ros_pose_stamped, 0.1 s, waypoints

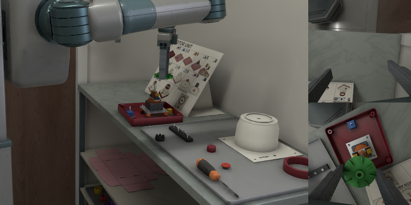R 594 28 183, 0 0 -100, 72 70 0, 75. L 595 447 267, 0 0 -100, 0 100 0, 128. Base. Camera -430 -1273 554, 58 76 -28, 81 -59 5
right_pose: {position: {x: 0.5940, y: 0.0275, z: 0.1835}, orientation: {x: -0.388, y: -0.922, z: 0.002, w: 0.000}}
right_gripper: {position: 0.0750}
left_pose: {position: {x: 0.5950, y: 0.4466, z: 0.2668}, orientation: {x: 0.000, y: -1.000, z: 0.001, w: 0.001}}
left_gripper: {position: 0.1280}
base: {forward: 0.0000, left: 0.0000, turn_left: 0.000}

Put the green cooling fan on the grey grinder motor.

right_pose: {position: {x: 0.5754, y: 0.0526, z: 0.1731}, orientation: {x: -0.412, y: -0.911, z: 0.002, w: 0.000}}
right_gripper: {position: 0.0699}
left_pose: {position: {x: 0.5953, y: 0.4467, z: 0.2665}, orientation: {x: 0.000, y: -1.000, z: 0.001, w: 0.001}}
